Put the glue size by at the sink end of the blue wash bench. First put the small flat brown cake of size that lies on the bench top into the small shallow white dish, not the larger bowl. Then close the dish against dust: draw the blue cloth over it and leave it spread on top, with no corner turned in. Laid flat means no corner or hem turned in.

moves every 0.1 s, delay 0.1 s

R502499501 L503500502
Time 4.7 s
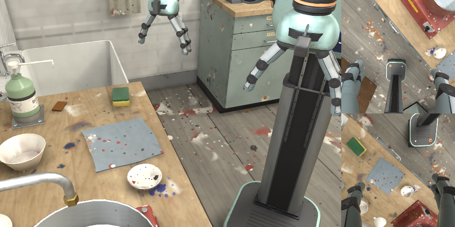C535 R497595473500600500588500453126t500425646i512574647m488574647e500543552 L554574369501600500412500547126t500575645i512426647m488426647e613542415

hold
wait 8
R501501502 L504501502
R501507502e499509500 L504507502e500509499
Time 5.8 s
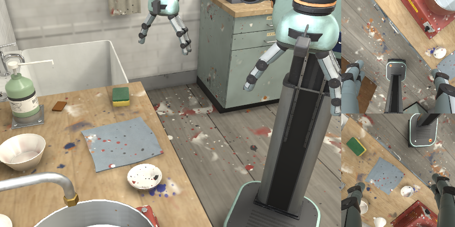C535 R497595473500600500588500453126t500425646i512574647m488574647e500543552 L554574370501600500412500547126t500575645i512426647m488426647e613542415

R502514501e501513500 L503515501e500516500
R502521501e499521499 L503522501e499525499
R502524501e496531499 L503525501e498530498
R501525501e497530499 L503526502e499529499
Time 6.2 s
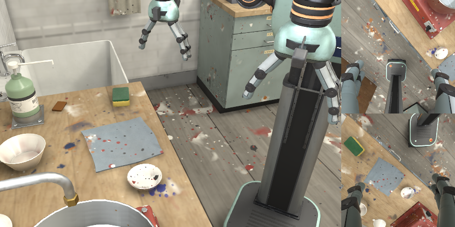C535 R497602473500600500588500453126t500425646i512574647m488574647e499553552 L554581369501600500412500547126t500575645i512426647m488426647e613552415

R501523502e499524500 L503523502e500524500
R501522502e500522500 L504522503e500523500
R502521502e500522500 L504522503e500522500
R502523501e500523499 L504524502e500523500
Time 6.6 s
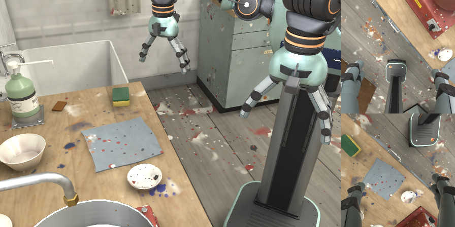C535 R497613473500600500588500453126t500425646i512574647m488574647e499564552 L553592369501600500412501547126t500575645i512426647m488426647e613562415

R502522501e500522499 L504523501e500523500
R502523501e500522499 L504524501e500523500
R501519501e502514500 L503520502e501519501
R501513502e505505500 L503514502e502509503
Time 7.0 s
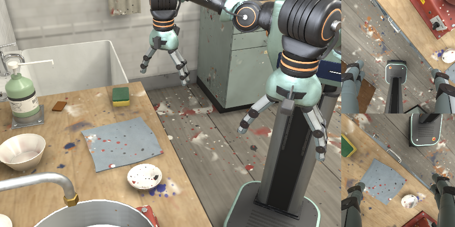C535 R497622473500600500588500453126t500425646i512574647m488574647e499572552 L554602369501600501412501547126t500575645i512426647m488426647e613572415

R502505502e504500500 Le502502502
Re501499500 L504500502
Le500501500
hold
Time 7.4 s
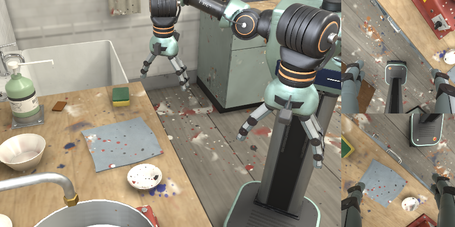C535 R497625473500600500588500453126t500425646i512574647m488574647e500573552 L554604370501600500412500547126t500575645i512426647m488426647e613571416

hold
hold
R502500500499500500500
R505501496497500497500
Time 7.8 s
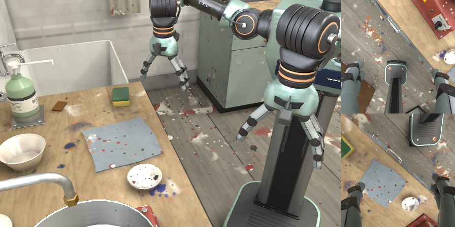C535 R497625473500600500588500453126t500425646i512574647m488574647e499574552 L554604369501600500412500547126t500575645i512426647m488426647e613572415

R508502491495500494500
R510503485492500491500
R513502478489501487500
R516501471485502484500
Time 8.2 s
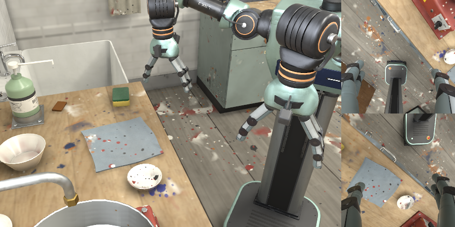C535 R500626467510599491588487454126t500425646i512574647m488574647e498577552 L554604370501600500412500547126t500575645i512426647m488426647e613572415

R517498466483503481500
R517494461480504478500
R513488458478507477500
R509483455475510475500
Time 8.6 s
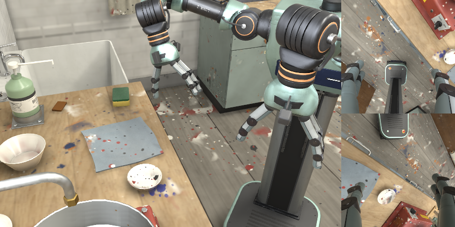C535 R507625452536587466577452458126t500425646i512574647m488574647e496582550 L554604369501600500412500547126t500575645i512426647m488426647e613571416

R500478453473513473500e493541496
R489474454473517472500e496536496
R476472457474521471500e498534496
R463473461475524470500e499537497
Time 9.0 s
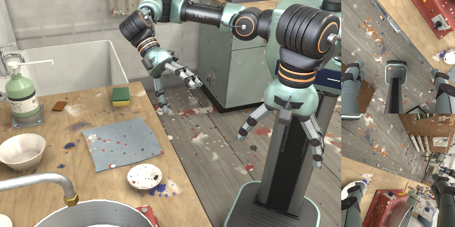C535 R505615432552550431542415470126t500425646i512574647m488574647e494597549 L553604370501600500412500547126t500575645i512426647m488426647e613571416

R447478467476528469500e500538497
R439486476481531469500
R442495485489530466500
R447502491495528462500
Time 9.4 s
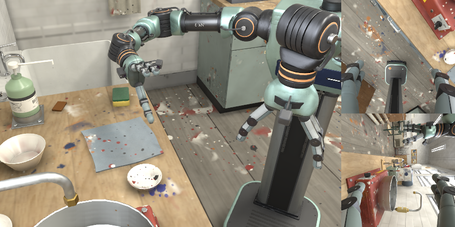C535 R482606418530506405492401492126t500425646i512574647m488574647e495609548 L553604369501600500412500547126t500575645i512426647m488426647e613571416

R449509497498527460500
R450518503499527462500
R451526508500526463500
R454533513501525464500
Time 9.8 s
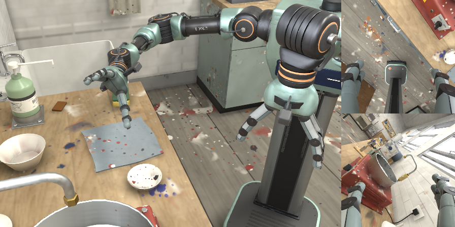C535 R459612417492496400440420508126t500425646i512574647m488574647e496613549 L554604369501600500412500547126t500575645i512426647m488426647e613571416

R458537517502524466500
R465541520502523469500
R472541521502521472500
R478539522503519475500
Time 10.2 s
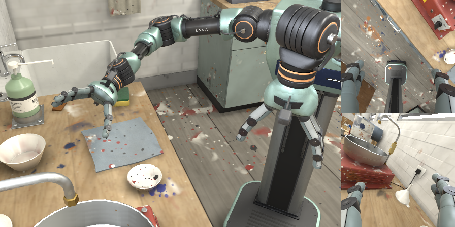C535 R441629424461510409416456532126t500425646i512574647m488574647e497616550 L554604369501600500412500547126t500575645i512426647m488426647e613571416

R484534521503516479500
R490530519503513482500
R494525517503511486500
R496519514502509489500
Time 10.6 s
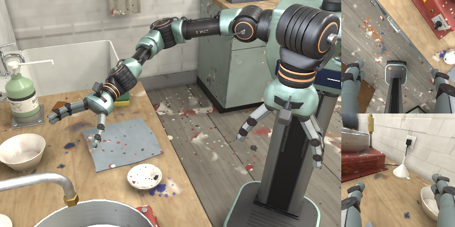C535 R433644431447527419415480549126t500425646i512574647m488574647e498617550 L554604369501600500412500547126t500575645i512426647m488426647e613571416

R499512510501505493500
R501505506501502497500
hold
hold
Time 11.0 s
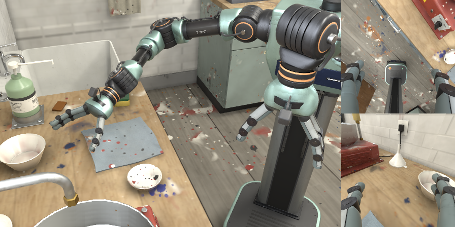C535 R432649434445533424417486554126t500425646i512574647m488574647e498617551 L554604369501600500412500547126t500575645i512426647m488426647e613571416

hold
hold
R499498503501500500500t500504500i500496500m500496500
R496500505503499499500t500512500i500488500m500488500
R494502508504498498500
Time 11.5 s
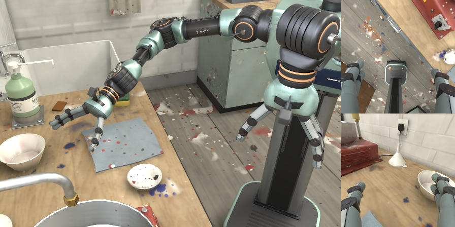C535 R431649435445535424417485553123t500430646i512569647m488569647e498617550 L554604369501600500412500547126t500575645i512426647m488426647e613571416

R493502509505496498500t500510499i500489499m500489499
R491502510506496498500t500507500i500489500m500489500
R491501510505496499500t500506500i500489500m500489500
R492502511505496499500t500506500i500488500m500488500
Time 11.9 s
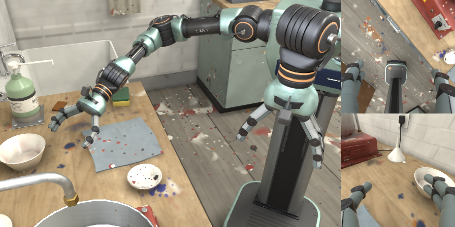C535 R426651438450542424414484548097t500441646i512555647m488555647e497614550 L554604369501600500412500547126t500575645i512426647m488426647e613571416

R492502511505495499500t500506500i500489499m500489499
R492502512505495498500t500507499i500488494m500488494
R492503514505494498500t500508500i500488489m500488489
R491503515504493499500t500509499i500494493m500494493
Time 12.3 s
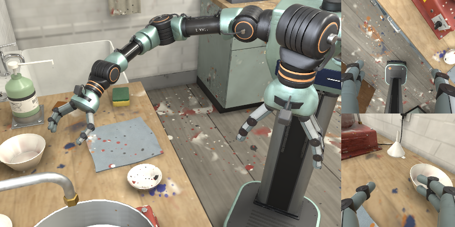C535 R422653443457549424410483540074t500449645i512539642m488539642e497613550 L554604369501600500412500547126t500575645i512426647m488426647e613571416

R491502516503492499500t500509496i500496493m500496493
R492503519502492499500t500509492i500498496m500498496
R493503521501491500500t500508492
R493503525499490500500t500505493
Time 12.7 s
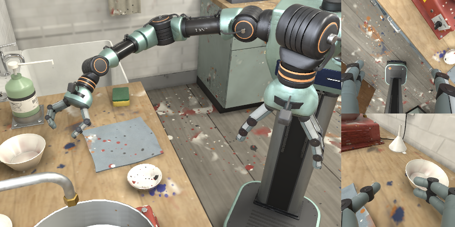C535 R418655450466552421406483529057t500460639i512535635m488535635e496613549 L554604369501600500412500547126t500575645i512426647m488426647e613571416

R494502527498489501500t500504495
R495502531496489502500t500503500i500498499m500498499
R496502535495489503500t500499502i500501500m500501500
R497502543494489505500t500500499i500499500m500499500
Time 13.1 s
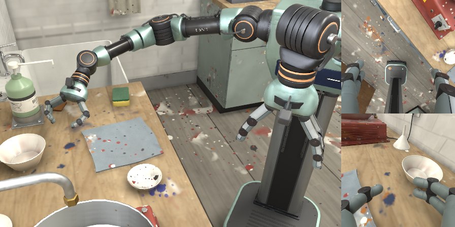C535 R415657462478547414403482515053t500464636i512534634m488534634e497613549 L554604369501600500412500547126t500575645i512426647m488426647e614571416

R498502549493489507500t500500497i500501500m500501500
R495501552494493507500
R492502552497498506500
R487504550501505502500
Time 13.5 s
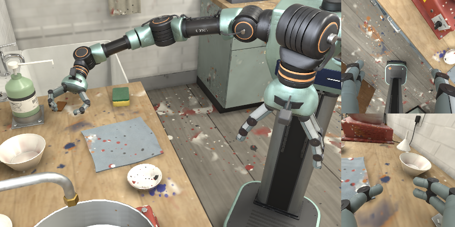C535 R411658483483539409404474507053t500464633i512535634m488535634e497614550 L554604370501600500412500547126t500575645i512426647m488426647e614571416

R482506547504510498500
R481508541505514495500
R481511536506516493500
R482512531507516493500
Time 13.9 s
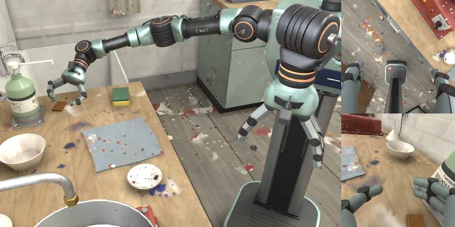C535 R402662501470546416405479522054t500464633i512535634m488535634e497615550 L554604369501600500412500547126t500575645i512426647m488426647e614571416

R485511526506515494500 Le499505499
R488510521505513495500
R491509516505511496500
R494507511504508497500
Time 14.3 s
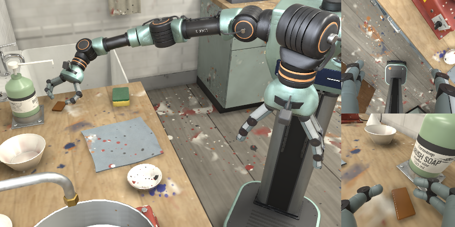C535 R396668510459554427409484538054t500464633i512535634m488535634e497616549 L554604369501600500412500547126t500575645i512426647m488426647e613572415

R497505508503506498500
R499501504
R502499502
R503498500500501500500
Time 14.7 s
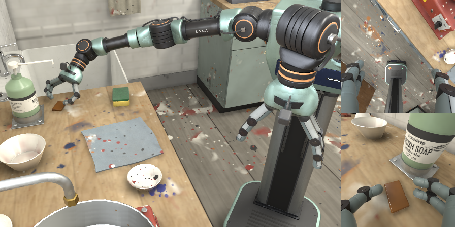C535 R394670512457557430411485543054t500464633i512535634m488535634e497616548 L554604369501600500412500547126t500575645i512426647m488426647e613572415

hold
hold
R504501500
R504505500
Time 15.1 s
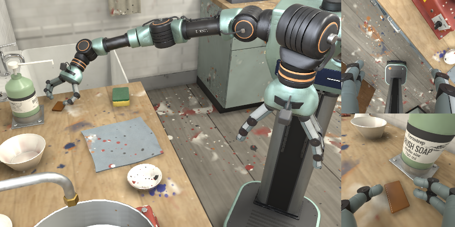C535 R394670512456557431411485544054t500464633i512535634m488535634e497616549 L554604369501600500412500547126t500575645i512426647m488426647e613572415

R503508500500501501500
R503508500
R503507500
R503505500
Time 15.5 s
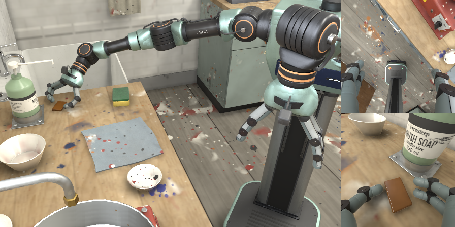C535 R394674512455557431412484544054t500464633i512535634m488535634e497619547 L554604369501600500412500547126t500575645i512426647m488426647e613572415

hold
R503499500
hold
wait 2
R501501499501499500500t500503498i500496497m500496497
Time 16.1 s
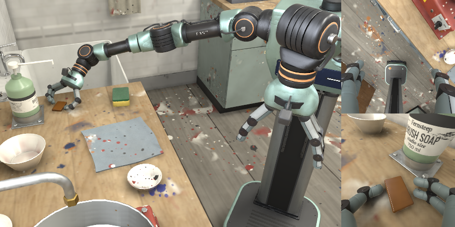C535 R394675512455557431412484544053t500464633i512535634m488535634e497620546 L554604369501600500412500547126t500575645i512426647m488426647e613572415

R501504498502499501500t500512497i500488497m500488497
Ri500488497m500488497
R502504500501499501500i500490499m500490499
Rt500492502m500499499
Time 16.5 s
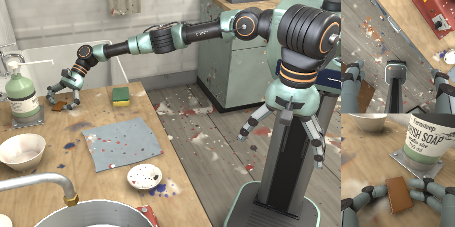C535 R394676511455557431411483543035t500474630i512524631m488527631e496621543 L554604369501600500412500547126t500575645i512426647m488426647e613572415

R503503500500499499500t500507498i500499499m500497499
Rt500512496i500497498m500494498
Rt500517493i500494496m500491496
Rt500515493i500493496m500489496
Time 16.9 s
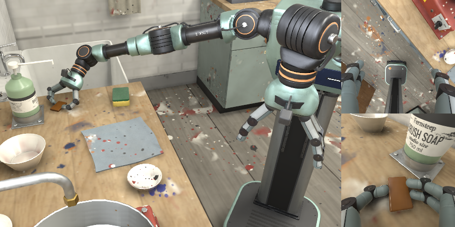C535 R394676511456558431411483542030t500477630i512520629m488528630e496621541 L554604369501600500412500547126t500575645i512426647m488426647e613572415

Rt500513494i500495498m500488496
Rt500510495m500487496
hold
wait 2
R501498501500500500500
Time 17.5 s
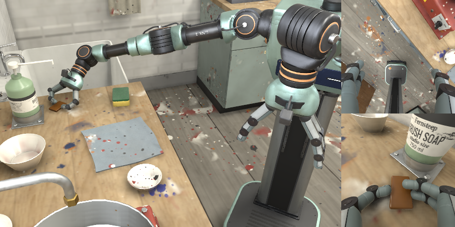C535 R394676511456558431411483542025t500480629i512515627m488529630e496621541 L554604369501600500412500547126t500575645i512426647m488426647e613572415

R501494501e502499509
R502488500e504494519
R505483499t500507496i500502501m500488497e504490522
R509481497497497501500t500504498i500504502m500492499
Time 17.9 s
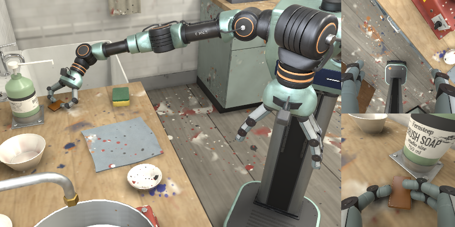C535 R394673511457558431411483542025t500480630i512515627m488528630e497618547 L553604370501600500412501547126t500575645i512426647m488426647e613571415

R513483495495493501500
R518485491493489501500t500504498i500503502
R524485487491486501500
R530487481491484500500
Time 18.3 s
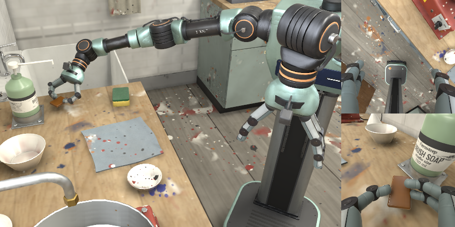C535 R400667507466551421406486531027t500479630i512519629m488527631e497617548 L554604369501600500412500547126t500575645i512426647m488426647e614571415

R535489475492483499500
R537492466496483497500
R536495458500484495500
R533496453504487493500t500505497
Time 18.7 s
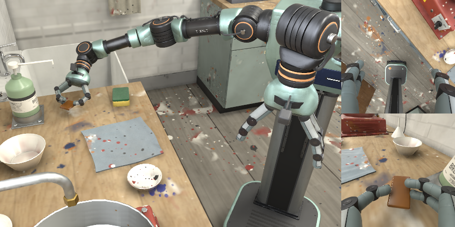C535 R413664493488547412401491509027t500479631i512519630m488527631e497615550 L554604370501600500412500547126t500575645i512426647m488426647e614571416

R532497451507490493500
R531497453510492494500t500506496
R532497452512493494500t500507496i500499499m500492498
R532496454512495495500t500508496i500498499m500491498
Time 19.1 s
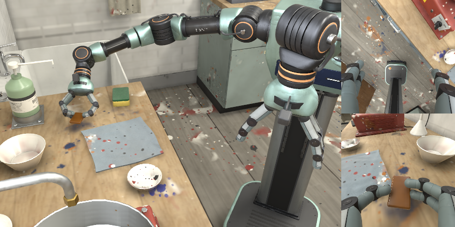C535 R426664473504558419400501495027t500479630i512519629m488527631e497613549 L554604369501600500412500547126t500575645i512426647m488426647e614571416

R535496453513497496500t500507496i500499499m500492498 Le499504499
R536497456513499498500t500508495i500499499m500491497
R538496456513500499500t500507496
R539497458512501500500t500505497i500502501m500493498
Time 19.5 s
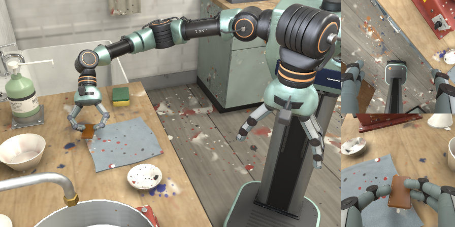C535 R440664454509572431400506493026t500479630i512517628m488528631e496618546 L554604369501600500412501547126t500575645i512426647m488426647e613572415

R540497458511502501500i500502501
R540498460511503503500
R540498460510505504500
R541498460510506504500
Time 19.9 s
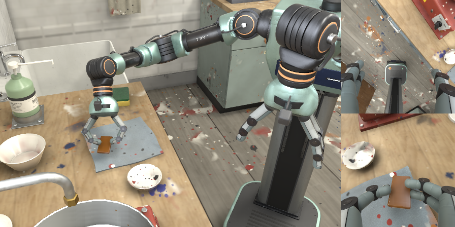C535 R456663437504582443400503498027t500479630i512519629m488528631e499632534 L554604369501600500412501547126t500575645i512426647m488426647e613572415

R542498461510506504500
R541498464509507505500
R539499467508507505500m500492498
R536499471507507505500t500506497i500499500
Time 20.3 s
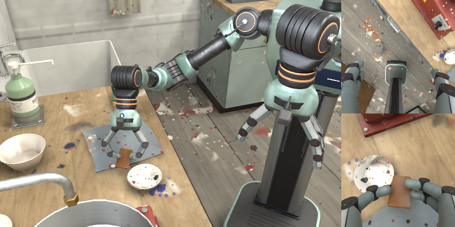C535 R473663421494589454400497508027t500479630i512519629m488528631e508648511 L554604369501600500412500547126t500575645i512426647m488426647e613572415

R529499477506506504500t500505497
R522500484505504503500
R515501489503502502500
R508500495502501501500
